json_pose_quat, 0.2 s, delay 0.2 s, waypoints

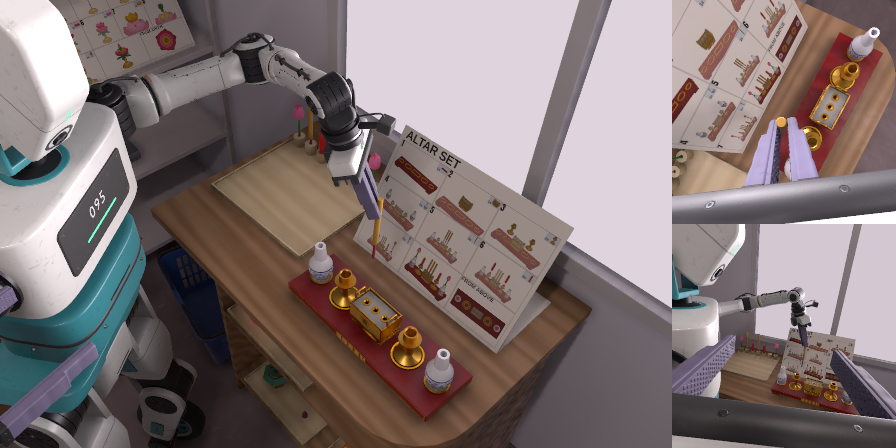R 221 -259 480, 37 92 -7, 93 -38 -4, 128. L 555 226 262, 33 0 -94, -4 -100 -1, 11. Camera 629 -614 1089, -12 68 -72, 98 18 0
{"right": {"position": [0.221, -0.259, 0.480], "rotation": [0.393, -0.615, -0.396, -0.557], "gripper": 0.128}, "left": {"position": [0.555, 0.226, 0.262], "rotation": [0.004, -0.985, 0.020, -0.169], "gripper": 0.011}}

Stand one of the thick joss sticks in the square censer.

{"right": {"position": [0.221, -0.259, 0.481], "rotation": [0.391, -0.617, -0.393, -0.559]}, "left": {"position": [0.574, 0.175, 0.261], "rotation": [-0.002, -0.984, 0.059, -0.169], "gripper": 0.010}}
